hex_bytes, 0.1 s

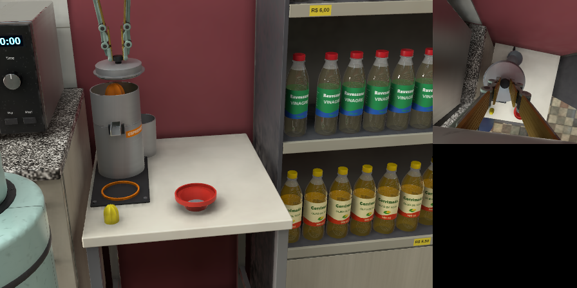R -282 332 1437, -1 99 12, 98 -2 20, 28. Camera 703, 0 40 92, 100 1 0

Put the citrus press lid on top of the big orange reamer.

7E37E583F800800800FFF
